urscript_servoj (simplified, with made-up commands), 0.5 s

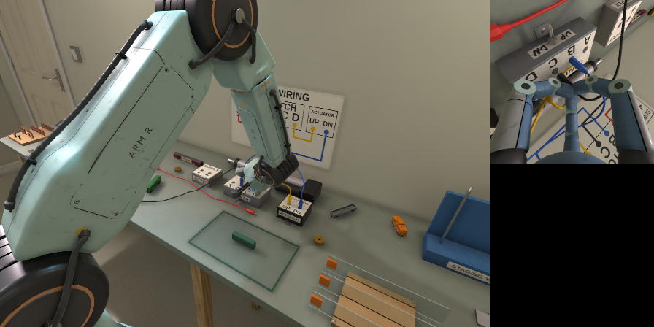R joints 11 33 115 99 43 -147, 552 62 939, 52 58 -63, 42 47 78, 0, tips 0 -6 129, 9 4 133, -8 3 133. Torso joints 284. Base. Camera -55 -287 1391, 74 45 -49, 53 -85 2
servoj([0.1847, 0.5699, 1.9996, 1.7234, 0.7548, -2.5573])
rq_move(254)
set_thumb([0.000, -0.006, 0.129])
set_index([0.009, 0.004, 0.133])
set_middle([-0.008, 0.003, 0.133])
set_torso([0.284])
set_base([0.000, 0.000, 0.0000])

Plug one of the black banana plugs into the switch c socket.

servoj([0.1861, 0.5865, 1.9968, 1.7323, 0.7628, -2.5672])
rq_move(253)
set_thumb([0.000, 0.002, 0.123])
set_index([-0.009, -0.005, 0.118])
set_middle([0.011, -0.007, 0.116])
